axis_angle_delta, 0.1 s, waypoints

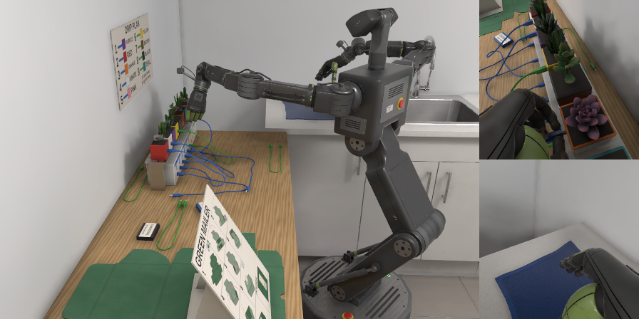R 430 -300 198, 11 41 -90, 96 -27 0, 96, tips 15 -12 123, 21 106 124, 4 106 125, -13 107 122, -28 104 102. L 619 437 133, 40 12 -91, 68 -71 20, 0, tips 16 -36 105, 18 -60 108, 7 -43 69, -10 -40 61, -21 -40 55. Base. Camera -770 1579 764, 63 -66 -41, -73 -69 -1

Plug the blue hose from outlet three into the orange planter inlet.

right position: 0.0 0.1 0.0; rotation: -0.70 -0.27 0.66 0.4; thumb: 0.0 0.0 0.0; index: 0.0 0.0 0.0
left position: 0.1 0.1 0.0; rotation: -0.64 0.29 -0.71 0.3; gripper: 0.9; thumb: 0.1 0.7 0.1; index: -0.1 -0.5 0.0; middle: -0.1 0.0 0.6; ring: 0.0 -0.1 0.4; little: -0.1 0.0 0.2
base: 0.0 0.0 0.0
